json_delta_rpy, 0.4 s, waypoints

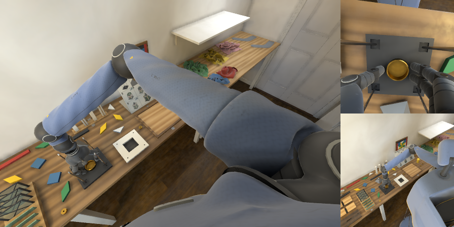R 599 281 45, 0 -1 -100, -39 92 -1, 65, tips 0 -44 176, 15 43 178, -15 43 178. Base. Camera 128 -31 885, 58 -26 -77, -40 -91 0

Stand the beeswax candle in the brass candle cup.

{"arm": {"position": {"x": 0.3, "y": 0.6, "z": 140.9}, "rotation": {"roll": 0.0, "pitch": -0.1, "yaw": -5.3}, "thumb": {"thumb_x": 0.0, "thumb_y": -1.1, "thumb_z": 0.0}, "index": {"index_x": 0.0, "index_y": 1.3, "index_z": 0.0}, "middle": {"middle_x": 0.0, "middle_y": 1.3, "middle_z": 0.0}}}
